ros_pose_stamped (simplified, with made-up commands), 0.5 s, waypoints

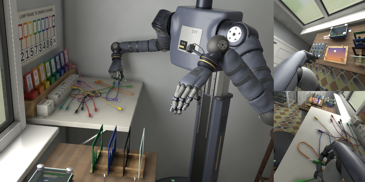R 92 -550 52, -23 24 -94, 83 55 -6, 1, tips 18 35 106, 19 57 108, 7 45 63, -10 43 56, -22 42 51. L 423 291 261, 0 0 -100, -100 0 0, 96, tips 15 12 123, 21 -106 124, 4 -106 125, -13 -107 122, -28 -104 102. Base. Camera 1150 934 646, -59 -74 -34, -79 61 5
right_pose: {position: {x: 0.0924, y: -0.5503, z: 0.0521}, orientation: {x: -0.471, y: -0.867, z: -0.050, w: 0.158}}
right_gripper: {position: 0.0006}
right_thumb: {thumb_x: 0.0175, thumb_y: 0.0353, thumb_z: 0.1063}
right_index: {index_x: 0.0187, index_y: 0.0572, index_z: 0.1076}
right_middle: {middle_x: 0.0066, middle_y: 0.0447, middle_z: 0.0630}
right_ring: {ring_x: -0.0100, ring_y: 0.0427, ring_z: 0.0564}
right_little: {little_x: -0.0218, little_y: 0.0416, little_z: 0.0508}
left_pose: {position: {x: 0.4226, y: 0.2913, z: 0.2607}, orientation: {x: 0.707, y: -0.707, z: 0.000, w: 0.000}}
left_gripper: {position: 0.0960}
left_thumb: {thumb_x: 0.0151, thumb_y: 0.0120, thumb_z: 0.1231}
left_index: {index_x: 0.0211, index_y: -0.1057, index_z: 0.1242}
left_middle: {middle_x: 0.0040, middle_y: -0.1062, middle_z: 0.1253}
left_ring: {ring_x: -0.0125, ring_y: -0.1069, ring_z: 0.1215}
left_little: {little_x: -0.0281, little_y: -0.1044, little_z: 0.1022}
base: {forward: 0.0000, left: 0.0000, turn_left: 0.000}

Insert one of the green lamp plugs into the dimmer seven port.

right_pose: {position: {x: 0.1304, y: -0.5798, z: 0.0692}, orientation: {x: -0.730, y: -0.664, z: -0.095, w: 0.131}}
right_gripper: {position: 0.0005}
right_thumb: {thumb_x: 0.0186, thumb_y: 0.0424, thumb_z: 0.1031}
right_index: {index_x: 0.0197, index_y: 0.0512, index_z: 0.1046}
right_middle: {middle_x: 0.0066, middle_y: 0.0448, middle_z: 0.0629}
right_ring: {ring_x: -0.0100, ring_y: 0.0437, ring_z: 0.0554}
right_little: {little_x: -0.0213, little_y: 0.0412, little_z: 0.0513}
left_pose: {position: {x: 0.4226, y: 0.2916, z: 0.2606}, orientation: {x: 0.707, y: -0.707, z: 0.000, w: 0.000}}
base: {forward: -0.0001, left: 0.0000, turn_left: 0.000}
